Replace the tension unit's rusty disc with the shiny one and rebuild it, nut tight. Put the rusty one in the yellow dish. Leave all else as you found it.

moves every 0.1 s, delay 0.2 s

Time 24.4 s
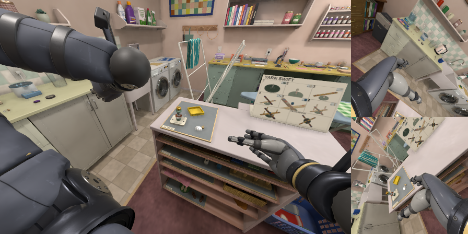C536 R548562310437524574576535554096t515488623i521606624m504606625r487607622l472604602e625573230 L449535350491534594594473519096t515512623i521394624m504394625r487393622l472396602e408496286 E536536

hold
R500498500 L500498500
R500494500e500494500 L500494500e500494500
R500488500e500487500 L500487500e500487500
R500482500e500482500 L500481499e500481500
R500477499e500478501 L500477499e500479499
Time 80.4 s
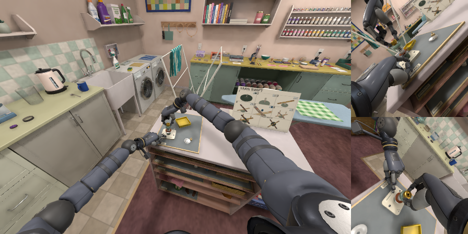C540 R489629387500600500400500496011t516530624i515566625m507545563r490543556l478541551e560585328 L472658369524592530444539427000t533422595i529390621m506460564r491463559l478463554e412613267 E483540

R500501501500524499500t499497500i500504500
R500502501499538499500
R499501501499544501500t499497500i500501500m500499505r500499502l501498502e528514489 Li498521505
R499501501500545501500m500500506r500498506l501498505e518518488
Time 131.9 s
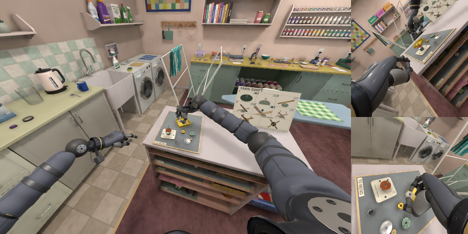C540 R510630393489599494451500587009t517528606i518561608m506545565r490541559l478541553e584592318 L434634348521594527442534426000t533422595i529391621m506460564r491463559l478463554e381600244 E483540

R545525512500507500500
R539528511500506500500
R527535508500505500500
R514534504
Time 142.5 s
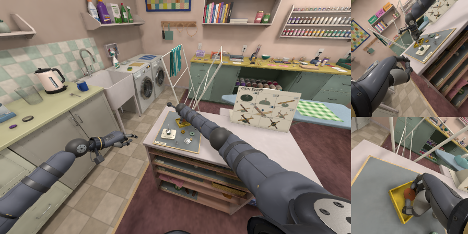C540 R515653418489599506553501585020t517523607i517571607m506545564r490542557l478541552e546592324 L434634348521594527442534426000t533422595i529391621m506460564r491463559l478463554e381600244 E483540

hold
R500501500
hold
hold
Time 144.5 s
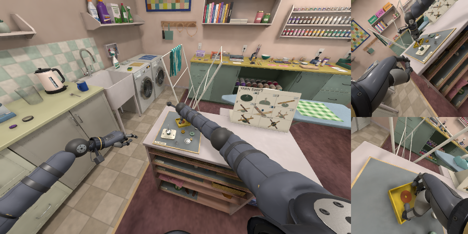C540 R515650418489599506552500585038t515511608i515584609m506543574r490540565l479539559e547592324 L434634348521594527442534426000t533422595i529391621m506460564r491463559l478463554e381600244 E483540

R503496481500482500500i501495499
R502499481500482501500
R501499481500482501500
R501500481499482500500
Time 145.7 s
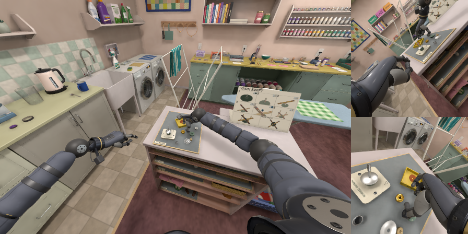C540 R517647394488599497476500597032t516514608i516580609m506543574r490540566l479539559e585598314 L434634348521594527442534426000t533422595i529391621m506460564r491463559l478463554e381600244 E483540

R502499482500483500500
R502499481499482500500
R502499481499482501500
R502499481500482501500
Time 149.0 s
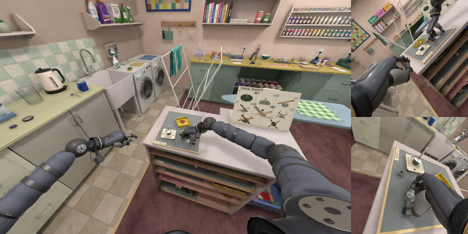C540 R520656371493599490418500558020t516522606i517570607m506543571r490540563l479539557e597597307 L434634348521594527442534426000t533422595i529391621m506460564r491463559l478463554e381600244 E483540

R500500500i500496499m500500497r500500497l500501498
R500497500
R500493500t500502499m500500497r499501498l500500498
R500487500
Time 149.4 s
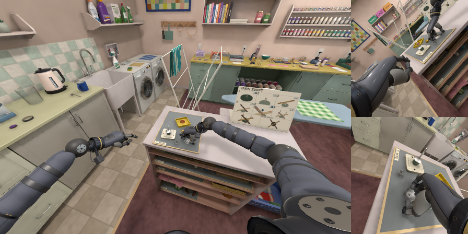C540 R520656371493599490418500558020t517522607i517570607m506544567r491540560l479540554e597597307 L434634348521594527442534426000t533422595i529391621m506460564r491463559l478463554e381600244 E483540

R499483501
R492476504500502500500m500501499r500501499l500501499
R483470508500505500500
R474468512500507500500e485491516
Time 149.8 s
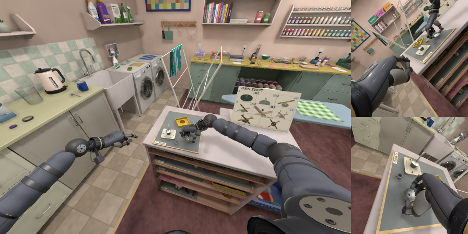C540 R519651372493599490418500558020t517522607i517570608m506544565r490541558l479540553e598595307 L434634348521594527442534426000t533422595i529391621m506460564r491463559l478463554e381600244 E483540

R468468515500508500500
R467469516500508500500
R466471515500508500500
R464478517500509500500
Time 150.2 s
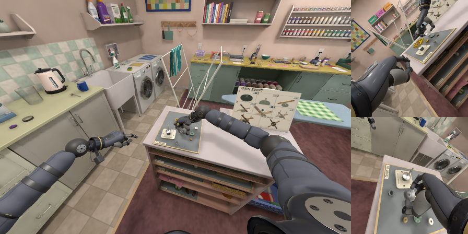C540 R508637377492599490425500566020t517522607i517570608m506544564r490541558l478541552e592592314 L434634348521594527442534426000t533422595i529391621m506460564r491463559l478463554e381600244 E483540

R463487517501509500500
R470498514501506500500
R481505509500504500500
R491505504
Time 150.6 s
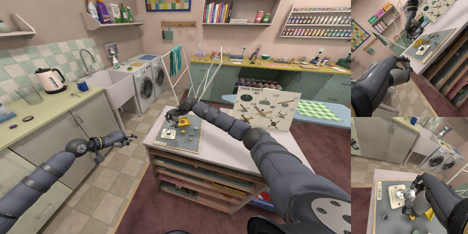C540 R492629384490599492434500575020t517522607i517570608m506544564r490541558l478541552e578590321 L434634348521594527442534426000t533422595i529391621m506460564r491463559l478463554e381600244 E483540

hold
R501500500501500500500
hold
hold
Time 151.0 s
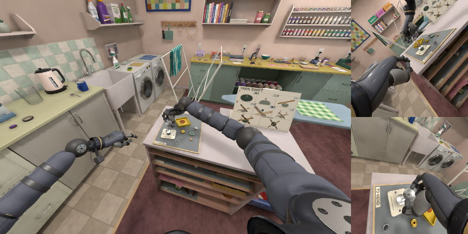C540 R489630386490599492436500577020t517522607i517570608m506544564r490541558l478541552e572590323 L434634348521594527442534426000t533422595i529391621m506460564r491463559l478463554e381600244 E483540

R500502500
R500504500t499503498r500501500
R500504500
R500504500
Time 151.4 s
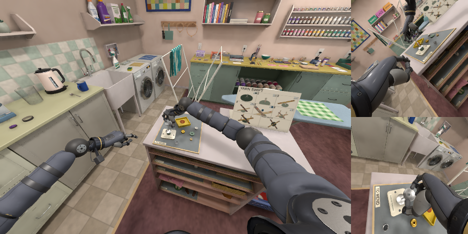C540 R489631386491599492436500577020t517522607i517570608m506544564r490541558l478541552e572590323 L434634348521594527442534426000t533422595i529391621m506460564r491463559l478463554e381600244 E483540

R501504499
R501504499
R500505500
R500503501
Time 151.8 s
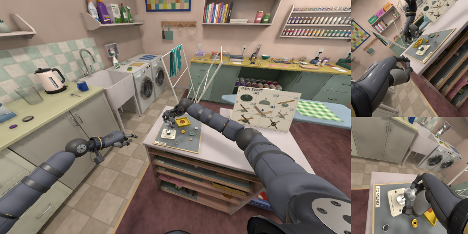C540 R489632386490599492436500577020t517523606i517571608m506544564r490542558l478541552e572591323 L434634348521594527442534426000t533422595i529391621m506460564r491463559l478463554e381600244 E483540

hold
hold
hold
hold
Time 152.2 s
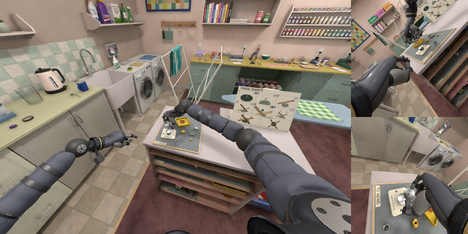C540 R489634386491599492436500577020t517523606i517570608m506544564r490542558l478541552e572592322 L434634348521594527442534426000t533422595i529391621m506460564r491463559l478463554e381600244 E483540

hold
R501499500
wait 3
R500506500
R500512500
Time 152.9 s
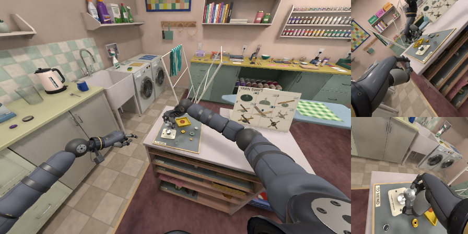C540 R489633386490599492436500577020t517523606i517570608m506544564r490542558l478541552e572591322 L434634348521594527442534426000t533422595i529391621m506460564r491463559l478463554e381600244 E483540

R500516499
R500516500
R500517499
R500515500
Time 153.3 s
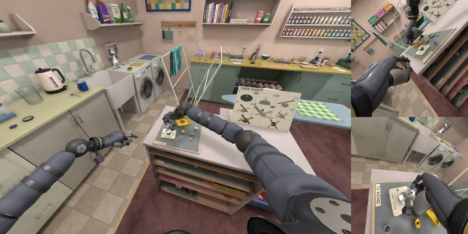C540 R489638386491599492436500577020t517523606i517570608m506544564r490542558l478541552e572593321 L434634348521594527442534426000t533422595i529391621m506460564r491463559l478463554e381600244 E483540

R500512500
R500509499
hold
hold
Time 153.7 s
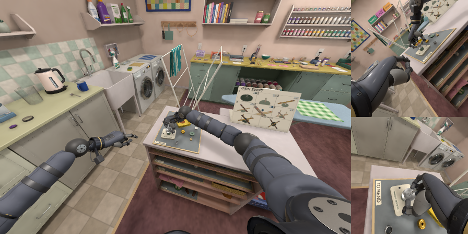C540 R489644386491599492436500577020t517523606i517570608m506544564r490542558l478541552e571596320 L434634348521594527442534426000t533422595i529391621m506460564r491463559l478463554e381600244 E483540

hold
Rt500501499i501497499
Rt501500500i500499500
Rt500498500i500502500
Rt499497500i499503500
Rt499495500i499505500
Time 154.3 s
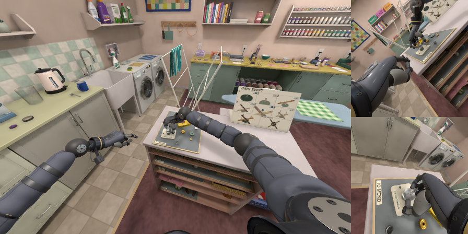C540 R489645386490599492436500577020t517522606i517571608m506544564r490542558l478541552e571596320 L434634348521594527442534426000t533422595i529391621m506460564r491463559l478463554e381600244 E483540

Rt499495501i499506500m500499503r500500502l500500502
Rm500499506r500498503l501498503
Rm500499507r500497504l501498503
Rt500499500m500500506r500498504l500499502
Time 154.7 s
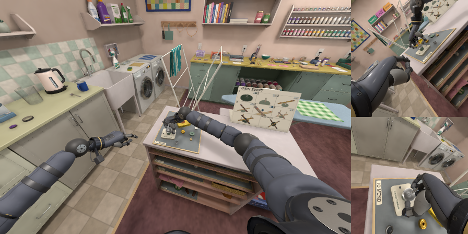C540 R489645386490599492436500577027t516518607i516575608m506544565r490542558l478541553e571596320 L434634348521594527442534426000t533422595i529391621m506460564r491463559l478463554e381600244 E483540

Rm500500504r500499503l500500502
R500495500l500500502
R500486500r500500502
R500474501m500500501l500500502e504487505
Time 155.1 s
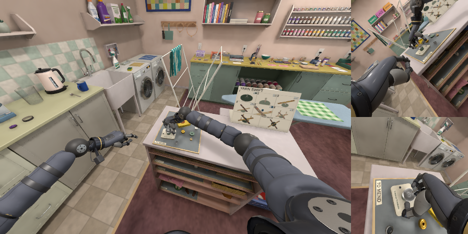C540 R489645386490599492436500577030t516516607i516578608m506543573r490539563l478540556e571596320 L434634348521594527442534426000t533422595i529391621m506460564r491463559l478463554e381600244 E483540

R500464500r500500502e505483507
R500462500r500501501l500500502
R501469500r500501501
R500481500
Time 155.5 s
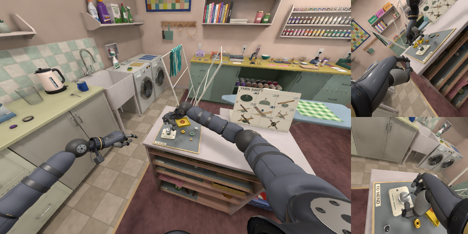C540 R489635386490599492436500577030t516516607i516578608m506543574r490539565l478539558e572592322 L434634348521594527442534426000t533422595i529391621m506460564r491463559l478463554e381600244 E483540

R500492499
hold
R500500500
hold
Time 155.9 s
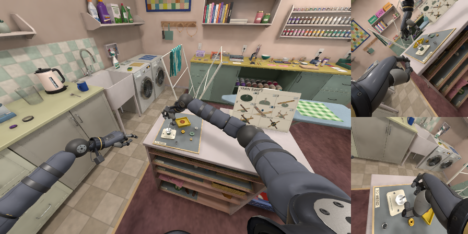C540 R489626386490599492436500577030t516516607i516578608m506543574r490540566l478539560e573588324 L434634348521594527442534426000t533422595i529391621m506460564r491463559l478463554e381600244 E483540

Rt500500501i500501502
Rt501496508i499507510
Rt501487515i498517516
Rt499478514i500522513
Rt500477508
Rt500485502i501510500
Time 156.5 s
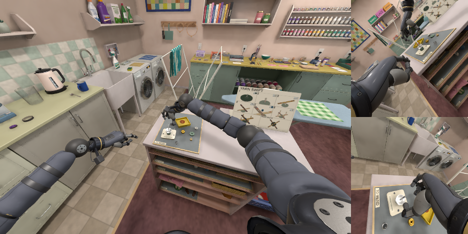C540 R489626386490599492436500577039t517511615i514586619m506543574r490540566l478539560e573588324 L434634348521594527442534426000t533422595i529391621m506460564r491463559l478463554e381600244 E483540

Rt499494500
Rt499498500
hold
hold
